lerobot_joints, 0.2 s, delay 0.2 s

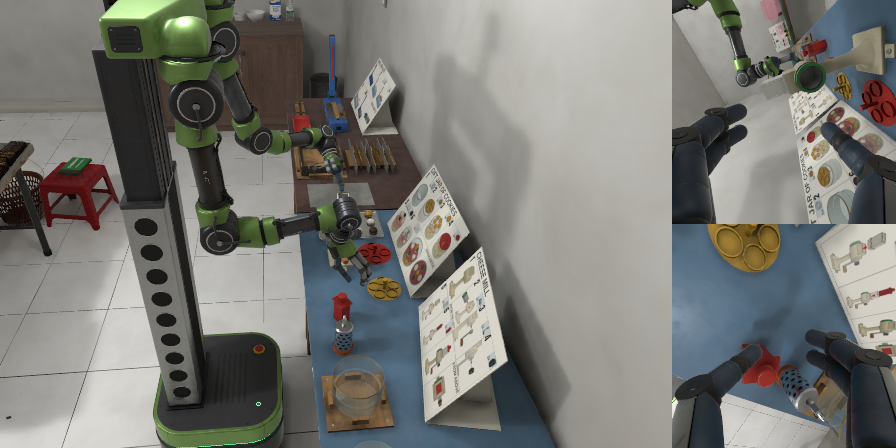R joints -5 -4 103 14 -106 48, 477 -198 923, 38 -22 -90, 65 -62 43, 44, tips 0 -31 146, 12 29 147, -12 30 147. L joints 38 13 66 52 -98 -141, 470 279 989, 2 -100 0, 43 1 -90, 74, tips 0 46 145, 12 -45 147, -12 -45 146. Torso joints 768. Base. Camera 256 -1361 1961, 11 81 -58, 99 -11 3
{"right_j1.pos": -4.5, "right_j2.pos": -3.5, "right_j3.pos": 103.3, "right_j4.pos": 14.4, "right_j5.pos": -105.7, "right_j6.pos": 48.4, "right_grip.pos": 35, "right_thumb_x.pos": 0.0, "right_thumb_y.pos": -31.1, "right_thumb_z.pos": 145.5, "right_index_x.pos": 11.5, "right_index_y.pos": 29.3, "right_index_z.pos": 146.8, "right_middle_x.pos": -11.5, "right_middle_y.pos": 29.9, "right_middle_z.pos": 146.6, "left_j1.pos": 38.4, "left_j2.pos": 13.1, "left_j3.pos": 66.3, "left_j4.pos": 51.6, "left_j5.pos": -97.7, "left_j6.pos": -140.9, "left_grip.pos": 59, "left_thumb_x.pos": 0.0, "left_thumb_y.pos": 46.4, "left_thumb_z.pos": 145.3, "left_index_x.pos": 11.5, "left_index_y.pos": -44.9, "left_index_z.pos": 146.8, "left_middle_x.pos": -11.5, "left_middle_y.pos": -44.9, "left_middle_z.pos": 146.3, "t1.pos": 768.4, "forward.pos": 0.0, "left.pos": 0.0, "turn_left.pos": 0.0}

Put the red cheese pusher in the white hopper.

{"right_j1.pos": 1.8, "right_j2.pos": -3.4, "right_j3.pos": 104.1, "right_j4.pos": 24.5, "right_j5.pos": -106.3, "right_j6.pos": 63.9, "right_grip.pos": 35, "right_thumb_x.pos": 0.0, "right_thumb_y.pos": -31.3, "right_thumb_z.pos": 145.6, "right_index_x.pos": 11.5, "right_index_y.pos": 29.7, "right_index_z.pos": 146.8, "right_middle_x.pos": -11.5, "right_middle_y.pos": 30.4, "right_middle_z.pos": 146.9, "left_j1.pos": 38.4, "left_j2.pos": 13.1, "left_j3.pos": 66.3, "left_j4.pos": 51.6, "left_j5.pos": -97.7, "left_j6.pos": -140.9, "left_grip.pos": 59, "left_thumb_x.pos": 0.0, "left_thumb_y.pos": 46.5, "left_thumb_z.pos": 145.3, "left_index_x.pos": 11.5, "left_index_y.pos": -45.1, "left_index_z.pos": 146.9, "left_middle_x.pos": -11.5, "left_middle_y.pos": -45.3, "left_middle_z.pos": 146.5, "t1.pos": 768.4, "forward.pos": 0.1, "left.pos": 0.0, "turn_left.pos": 0.0}
